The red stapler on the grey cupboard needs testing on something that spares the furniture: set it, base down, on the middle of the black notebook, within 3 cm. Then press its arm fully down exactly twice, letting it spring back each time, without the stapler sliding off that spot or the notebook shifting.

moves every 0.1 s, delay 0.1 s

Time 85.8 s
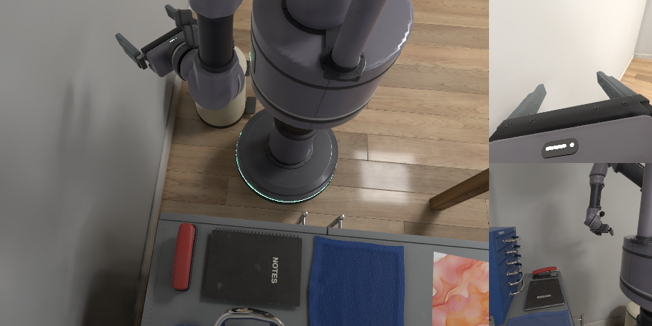C570 R446660384440534572578502563110e497558346

hold
R498499497500499499500
R496498493499497498500
R492497485497493496500
R488494475496489493500
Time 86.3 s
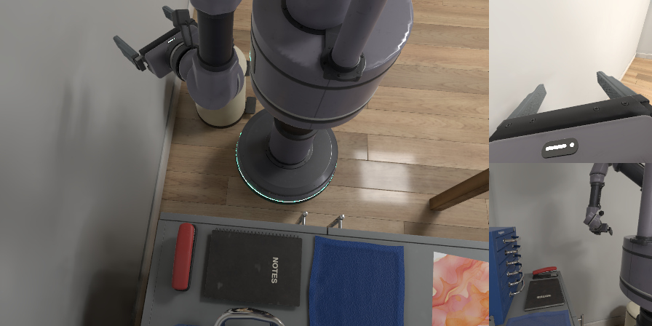C570 R445660382439536571576501565110e498557346

R486491469496487491500
R486489467496485491500
R486487467496484492500
R488486467496484493500
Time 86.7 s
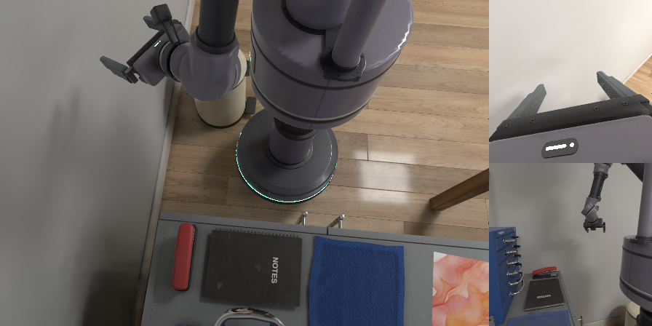C570 R439656368431549554560496580110e504549353

R490484468496484493500
R491483468497483493500
R492483469497483494500
R493482470497483494500
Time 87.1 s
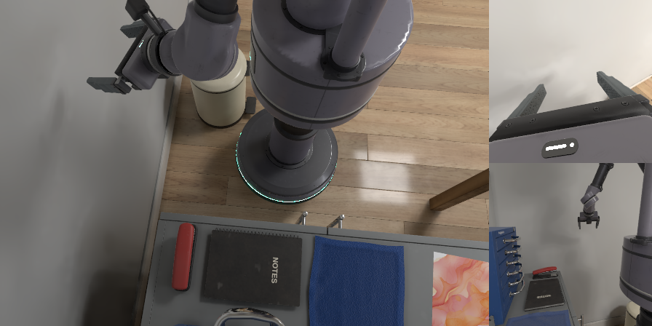C570 R435648354426558534538495592110e511541361

R495482472498483494500
R497482473498483495500
R498483474497482495500
R499484476497482495500
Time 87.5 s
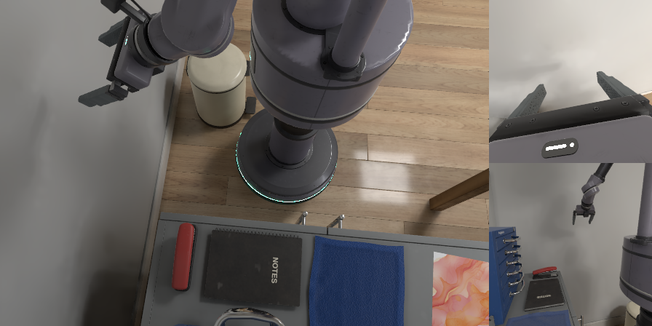C570 R433641341426565513513495599110e517536370

R500485477498482496500
R501487477498482496500
R502490477498482495500
R502493478497483495500
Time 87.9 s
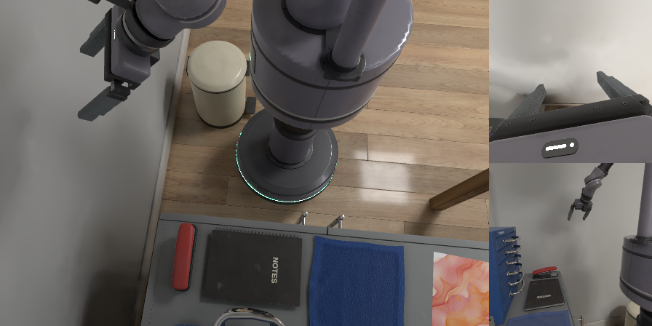C570 R434635331430570491486498599110e522533378

R503497479497483496500
R503502479497482496500
R503506478497482496500
R503509478496482497460
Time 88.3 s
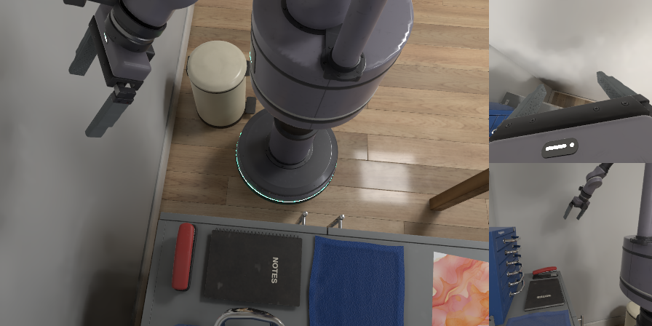C570 R435634321439574471460503592110e523532381

R505515478496482496460
R506520478496482497460
R505524477496482498462
R505527477495483499500
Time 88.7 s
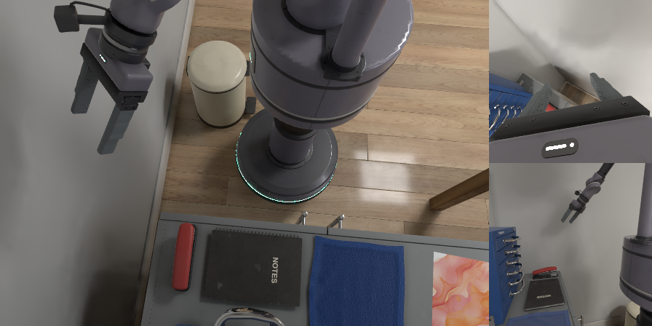C570 R437639312451575455440508579083e517534379

R508531479496483500500
R510535480496483501500
R512537481496483502500
R515539483497483502500
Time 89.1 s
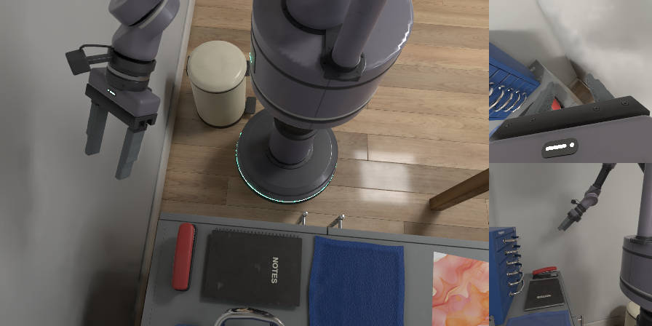C570 R441654301466571438419512558067e504540371

R519541484497483503500
R521541486497484504500
R524541488498484504500
R527541489498484504500
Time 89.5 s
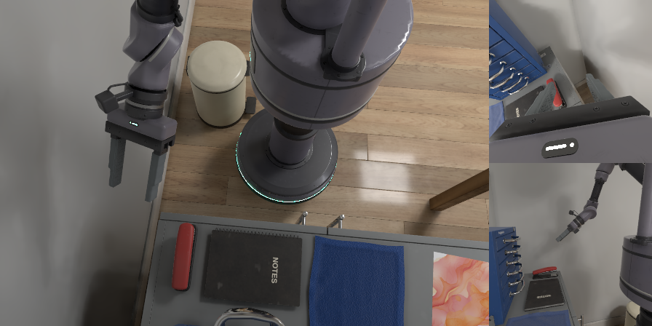C570 R449671294479567429407508535067e491551363

R528539491498485504500
R529537493498486505500
R525530495498489504500
R518520498499492502500
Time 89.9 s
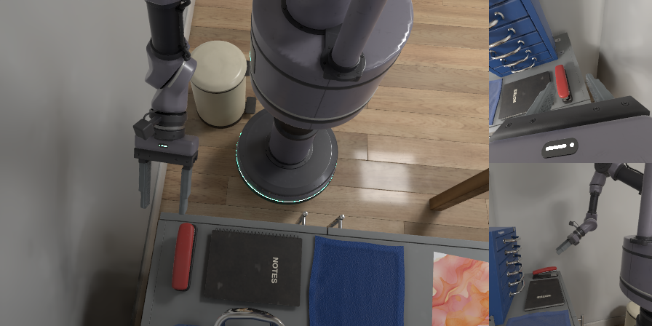C570 R460687290490563423401502514067e482564354

R510511500500496501500
hold
R501501500
hold
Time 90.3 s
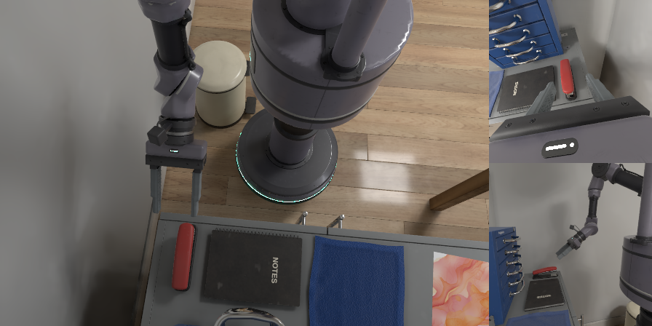C570 R464691290493563423400500509067e480569351

hold
R503504496
R506509489
R506517480
R505525472
R503529468
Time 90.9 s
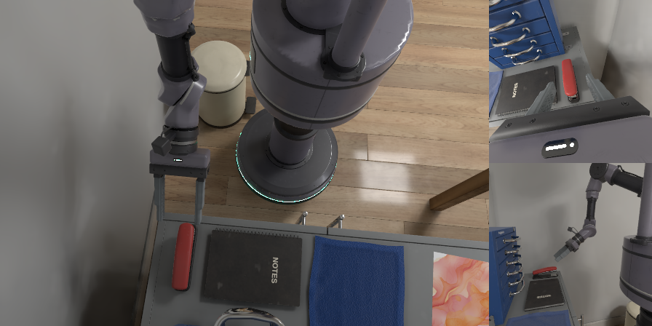C570 R466695285493563423400500509067e481573347

R500529467
R498527470
R498523475500500500484
R498517482
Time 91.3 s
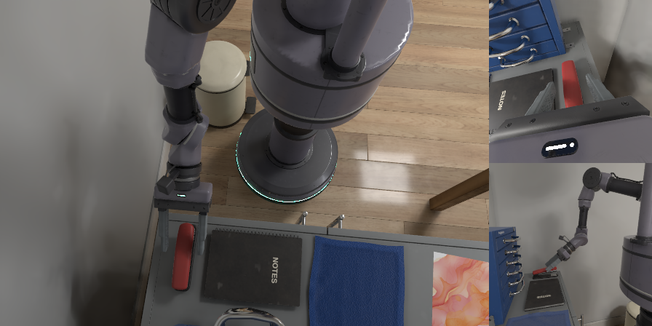C570 R466707271494563423400500509067e482587336

R499511488
R499505494500501501500
hold
R500500500
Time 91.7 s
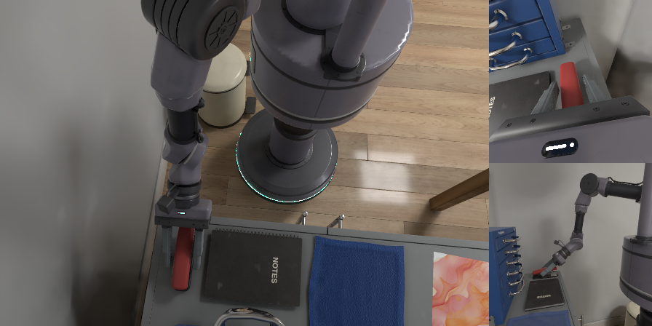C570 R466713265493563423400500509051e483592333

R500500500500500500460
R500500500500500500460
R500500500500500500465
hold
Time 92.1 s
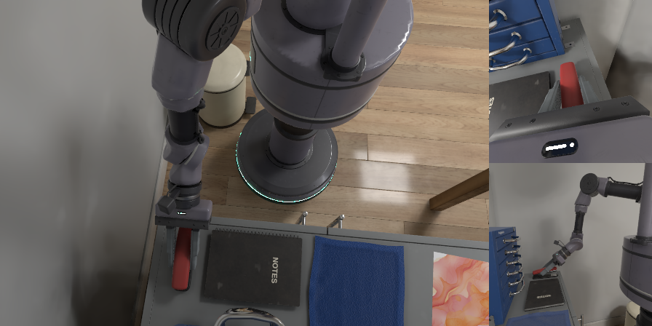C570 R466713265493563423400500509036e483592332

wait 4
R502493500
R506485500
R516477500500498500500
R527473501500496500500
R537478500500493500500
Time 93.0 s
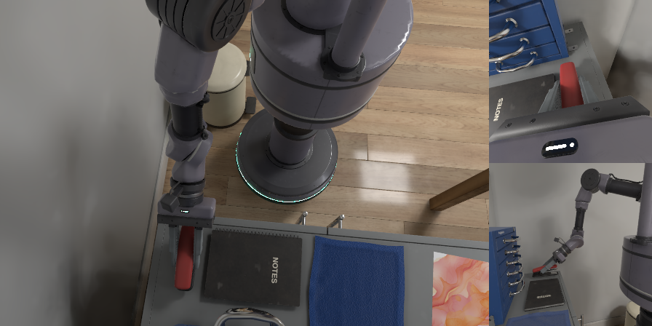C570 R468709265493563423400500509036e486586333

R543487499500490499500
R546495498499489499500
R546500497499489500500
R544505495500490500500
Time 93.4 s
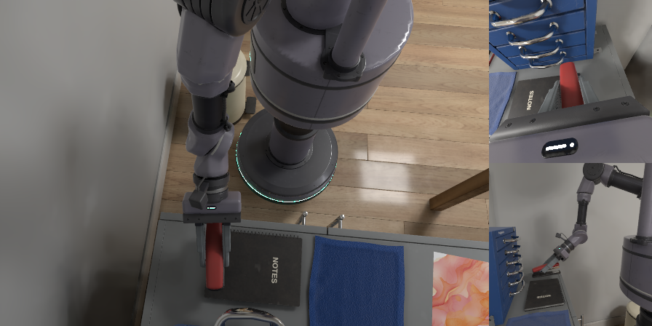C570 R487701265503563423400500496036e494579331

R540509493500491499500
R529508492
R517506493500497500500
hold
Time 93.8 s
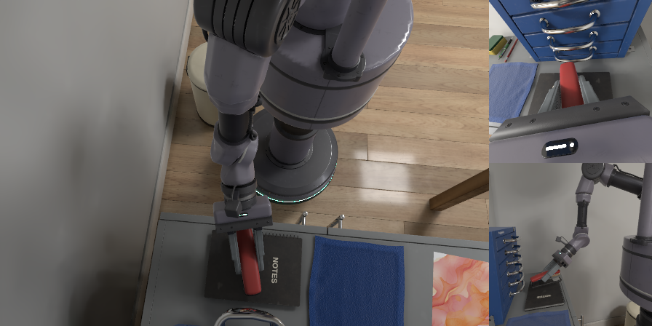C570 R503704262512563423401500484036e501582325

R502501500
R500499500
hold
hold
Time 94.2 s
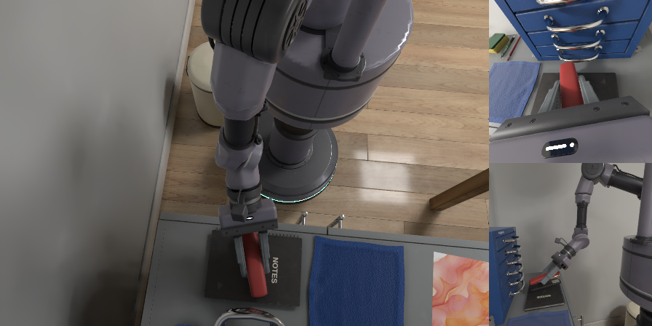C570 R505705261513563424402500483036e502583324

hold
R500505500
R500510500
R500511500
R500509501
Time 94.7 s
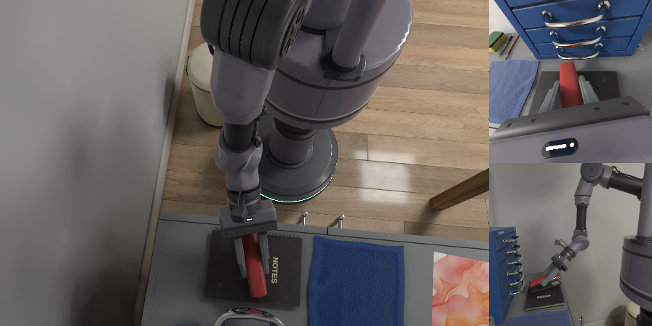C570 R505708261513563424402500483036e501585323

R500506501
R500504500500500500525
hold
hold
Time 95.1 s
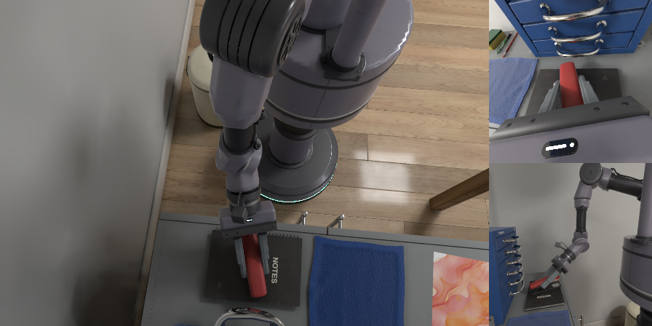C570 R505710261513563424402500483037e501587322

hold
hold
hold
hold
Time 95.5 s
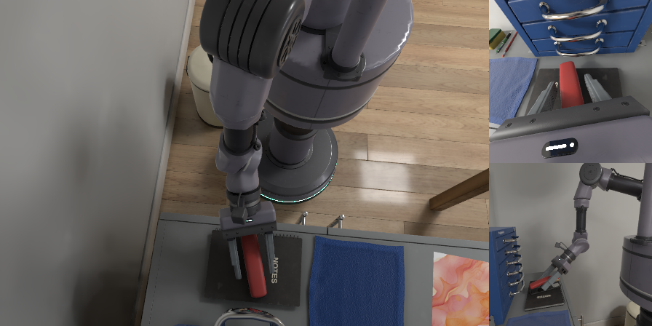C570 R505710261513563424402500483061e501588322

R499493503
R499485507
R498478512501500500500
R497475517502500500460
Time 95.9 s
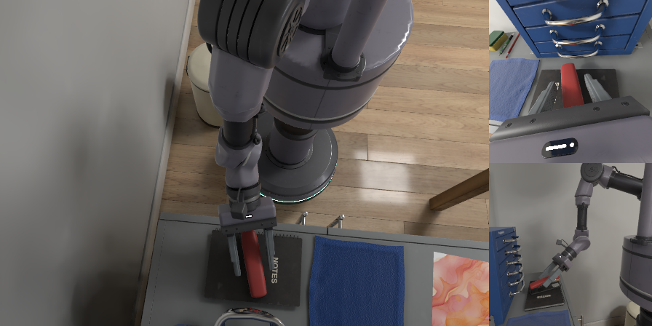C570 R505706264513563424401500483061e501585324

R496478524503500500460
R496485527503500500460
R497493522502500500460
R498499515501500500469
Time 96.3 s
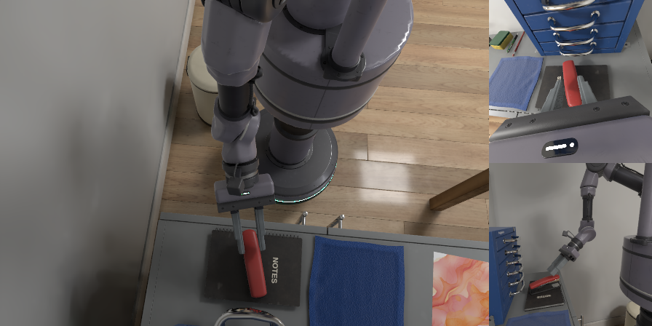C570 R503697274513566426401500483021e499573331

R499501508
hold
hold
hold
R499508501
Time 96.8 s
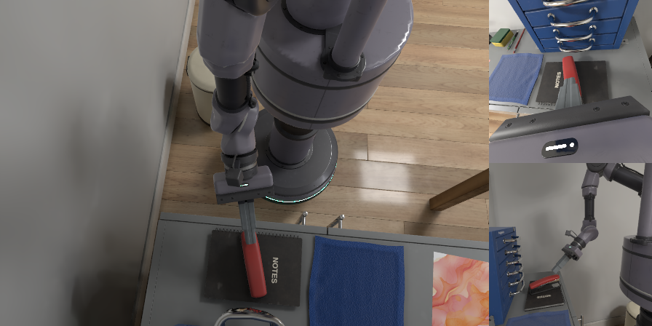C570 R503697277513566426401500483000e498572332

R500516501
R500519501
R500518502
R500517501501500500500
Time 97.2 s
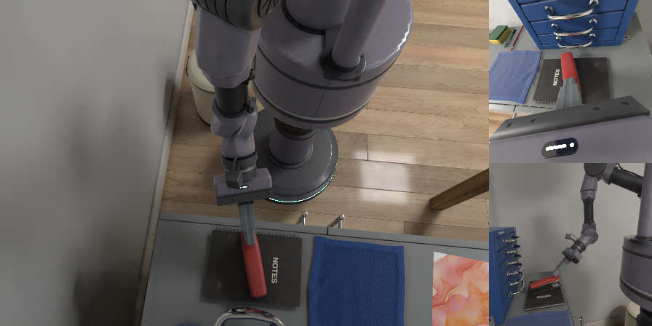C570 R503702277513566426401500483000e496577330

R500515500
hold
hold
R500513499
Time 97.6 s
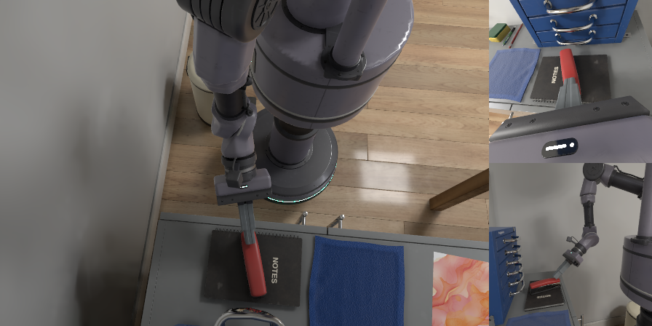C570 R503704278513565425402499483000e495581329

hold
R500514499
hold
hold
R500504499
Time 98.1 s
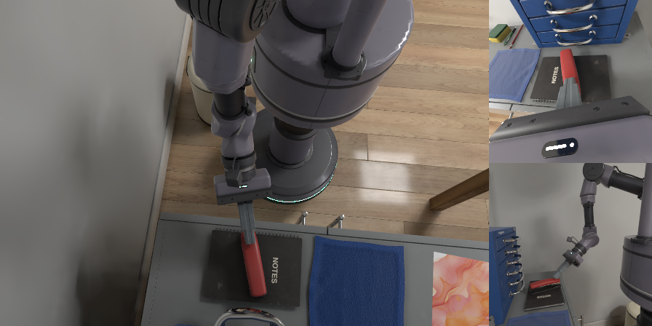C570 R503704278513564425402499483000e494581329

R500494498
R501485498
R500483499
R500488500
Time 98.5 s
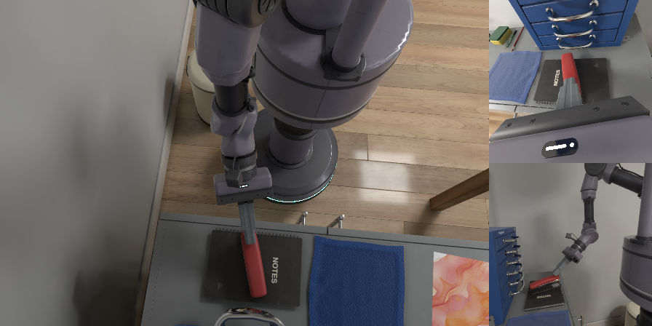C570 R503700277513566426401500483000e496576331

hold
R500506500
R500516500
R499519500
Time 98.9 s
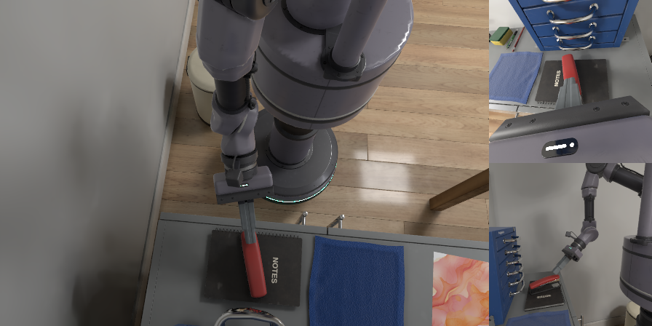C570 R503700277513567427401500483000e497574332

R500518501
R500517501
R500516500
R500512499
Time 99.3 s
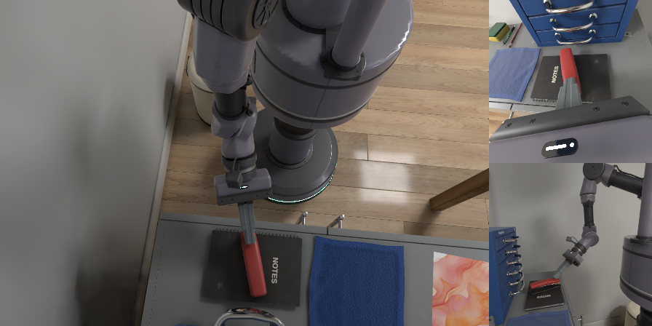C570 R503705278513566426402500483000e495580329

hold
hold
R500503498
R500493498
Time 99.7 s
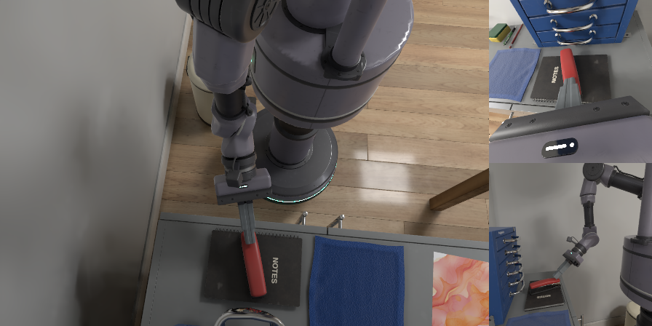C570 R503704278513565425402500483000e494581329

R500485498
R500482499502500500540
R499477503501500500540
R499472507500500500540
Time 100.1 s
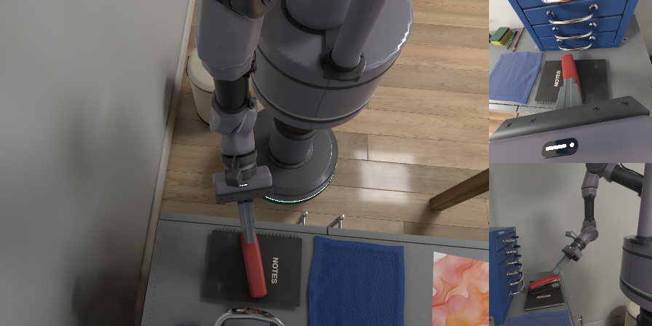C570 R503697277513567427401500483000e497573332

R498472516500500500540
R496474523500500500540
R495479528500500500540
R495485529500500500540
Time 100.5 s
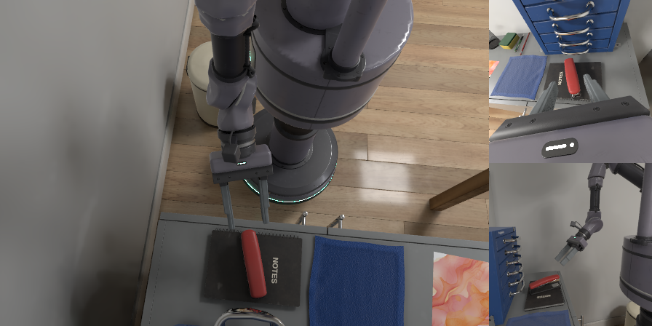C570 R501685285512567427401500483067e498562341

R497491523500499500533
R498495514
R499498507
hold
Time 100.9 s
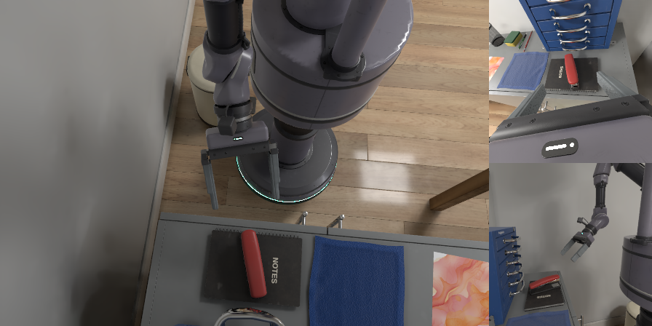C570 R500681294513567427401500483110e496557349

hold
hold
hold
hold
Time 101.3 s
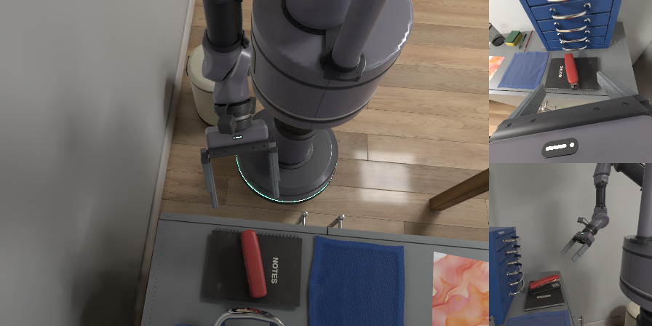C570 R500681294513567427402500483110e496556349

hold
hold
hold
hold
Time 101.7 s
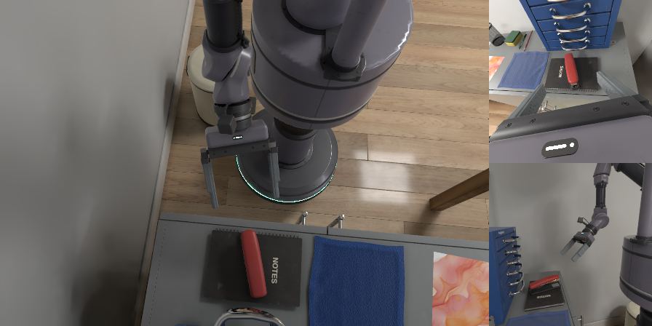C570 R500681294513567427402500483110e496556349

done
